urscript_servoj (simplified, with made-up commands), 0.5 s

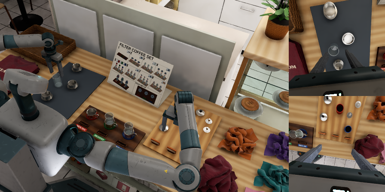R joints 106 86 -88 116 -81 105 -148, 428 -521 237, 0 0 -100, 0 -100 0, 128. L joints 103 60 -106 107 95 -83 46, 564 374 134, -1 -1 -100, 0 -100 1, 71. Torso joints 649. Base. Camera -382 -718 1381, 61 29 -73, 46 -89 3
right: servoj([1.8470, 1.4925, -1.5394, 2.0246, -1.4118, 1.8354, -2.5872])
right: rq_move(0)
left: servoj([1.7912, 1.0497, -1.8435, 1.8726, 1.6611, -1.4563, 0.8072])
left: rq_move(113)
set_torso([0.649])
set_base([0.000, 0.000, 0.0000])

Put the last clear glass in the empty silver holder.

left: servoj([1.7777, 1.0664, -1.8465, 1.8541, 1.6388, -1.4488, 0.7750])
set_base([0.000, 0.000, 0.0001])
